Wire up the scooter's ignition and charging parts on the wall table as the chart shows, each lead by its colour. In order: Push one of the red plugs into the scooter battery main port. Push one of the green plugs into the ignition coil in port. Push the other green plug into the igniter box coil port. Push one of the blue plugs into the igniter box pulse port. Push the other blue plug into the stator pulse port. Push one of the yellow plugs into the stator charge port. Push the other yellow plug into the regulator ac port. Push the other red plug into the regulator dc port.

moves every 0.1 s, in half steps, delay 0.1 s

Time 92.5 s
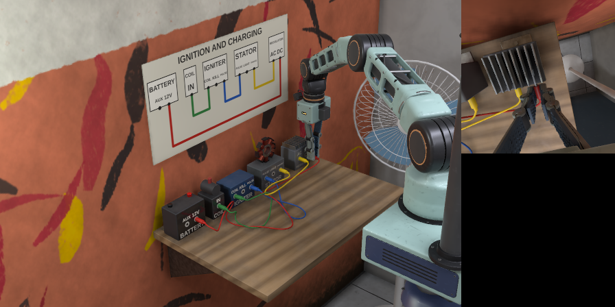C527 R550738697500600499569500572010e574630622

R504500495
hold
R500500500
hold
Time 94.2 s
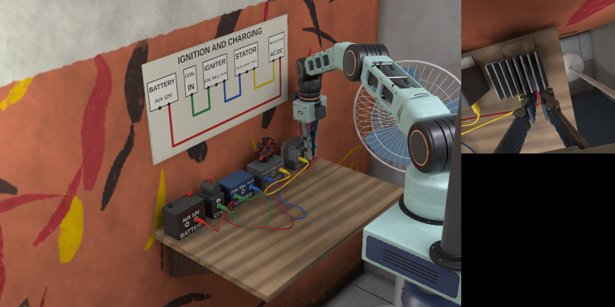C527 R548738699502600498570500572010e572637622

R488498506
R493498502
R497498498
R500498493
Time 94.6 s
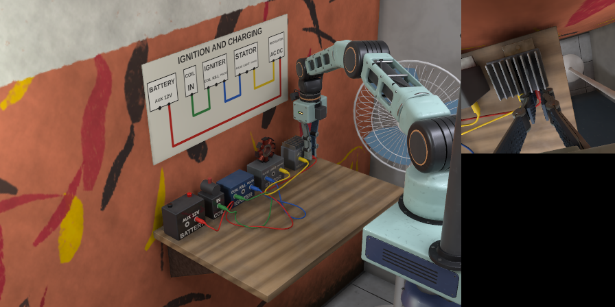C527 R548738699501600499570500572010e572635622

R500498493
hold
hold
R500498493498498499510
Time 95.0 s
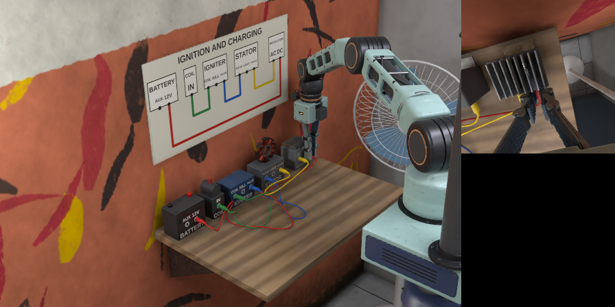C527 R548738699501600500570500572010e573632622

R500498493498498499508
R500498497500500500500
hold
hold
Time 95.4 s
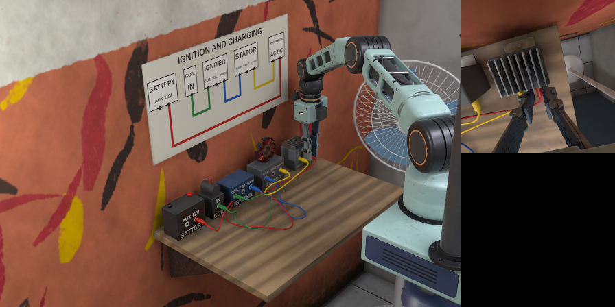C527 R548737698501600500569500572018e572632622

R503500500
R506502499
R506502499
hold
hold
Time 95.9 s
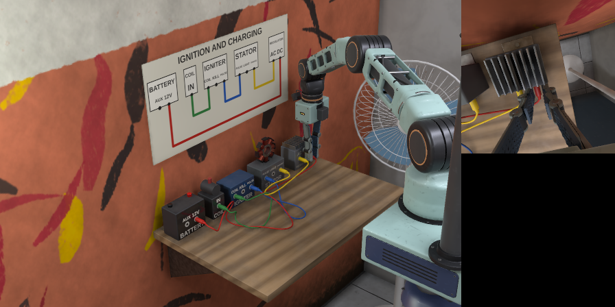C527 R549738698501600499569500572018e573631622

R500500500500500500482
hold
hold
hold
hold
